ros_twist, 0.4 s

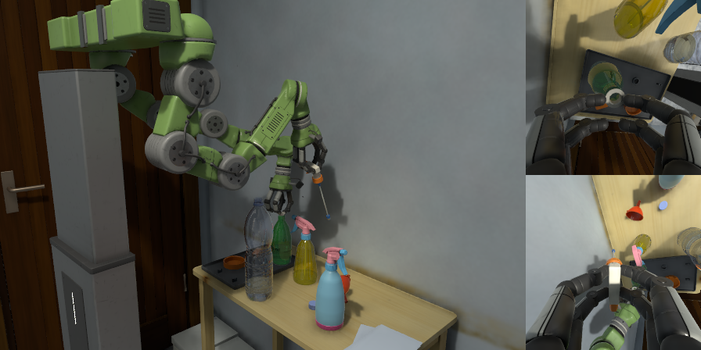R 519 -241 420, 41 0 -91, -87 32 -39, 9, tips 18 -10 146, 18 15 146, -18 13 145, -18 -12 145. L 580 -27 196, -21 -3 -98, -96 -17 21, 20, tips 18 19 131, 18 -17 131, -18 -14 130, -18 15 130. Base. Camera -505 -1035 681, 69 69 -22, 71 -71 -1

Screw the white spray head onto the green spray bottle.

right_twist: {linear: {x: 0.000, y: 0.000, z: 0.000}, angular: {x: 0.00, y: 0.00, z: 0.00}}
right_gripper: {position: 0.000}
right_thumb: {thumb_x: 0.000, thumb_y: 0.000, thumb_z: 0.000}
right_index: {index_x: -0.003, index_y: 0.000, index_z: 0.002}
right_middle: {middle_x: 0.000, middle_y: 0.000, middle_z: 0.000}
right_ring: {ring_x: 0.000, ring_y: 0.000, ring_z: 0.000}
left_twist: {linear: {x: 0.002, y: 0.000, z: -0.024}, angular: {x: 0.00, y: 0.00, z: 0.00}}
left_gripper: {position: 0.005}
left_thumb: {thumb_x: 0.000, thumb_y: 0.000, thumb_z: 0.000}
left_index: {index_x: 0.000, index_y: 0.000, index_z: 0.000}
left_middle: {middle_x: 0.000, middle_y: 0.000, middle_z: 0.000}
left_ring: {ring_x: 0.000, ring_y: 0.000, ring_z: 0.000}
cmd_vel: {linear: {x: 0.000, y: 0.000}, angular: {z: 0.000}}
